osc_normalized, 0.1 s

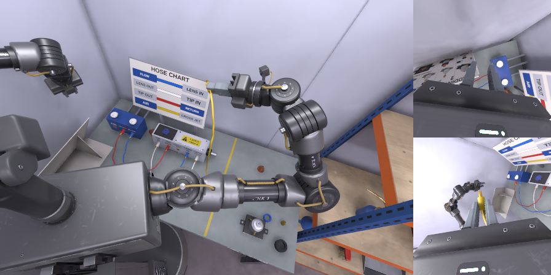R 317 -392 644, 59 73 -33, 13 -50 -86, 15. L 615 137 400, 36 22 -91, 48 -88 -2, 27. Base. Camera -106 -240 1063, 51 -19 -84, -22 -97 9

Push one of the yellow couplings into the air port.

[0.000, 0.000, 0.000, 0.000, 0.000, 0.000, 1.00, 0.000, 0.000, 0.000, 0.000, 0.000, 0.000, 0.52, 0.000, 0.000, 0.000]
